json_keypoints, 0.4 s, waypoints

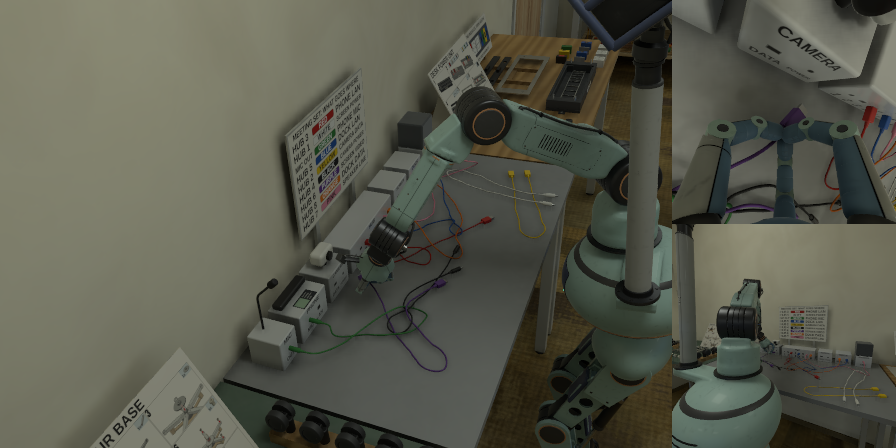R 558 199 844, 41 -31 -86, -17 -95 26, 1, tips 0 -9 132, 5 3 129, -8 6 132. Base. Camera -65 1486 1977, 40 -73 -55, -90 -42 -9
{"arm": {"points": [508.3, 236.4, 947.0, 559.5, 208.9, 841.5, 555.8, 188.8, 847.1], "thumb": [0.0, -9.5, 132.0], "index": [5.5, 3.2, 129.2], "middle": [-7.9, 6.0, 132.1]}, "base": [0.0, 0.0, 0.000]}

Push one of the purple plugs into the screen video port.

{"arm": {"points": [504.1, 200.1, 999.2, 556.0, 180.5, 892.3, 554.1, 161.1, 896.8], "thumb": [0.0, -3.0, 127.6], "index": [1.1, 0.6, 125.9], "middle": [1.0, -0.4, 124.9]}}
